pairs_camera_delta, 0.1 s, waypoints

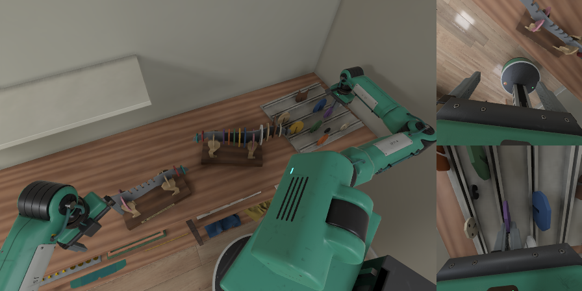R 600 -196 1182, 3 55 83, -48 -72 50, 5. L -312 221 604, 5 55 83, 62 -67 41, 110. Base. Camera 994, -4 -55 -83

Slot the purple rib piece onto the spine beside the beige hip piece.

R: position x=-54 y=-12 z=-45 rotation rx=-0.2 ry=+0.7 rz=+0.3 grip=-5 | L: position x=+0 y=+1 z=+0 rotation rx=+0.2 ry=-0.4 rz=+0.2 | base forward=+0 left=+0 turn_left=+0.0
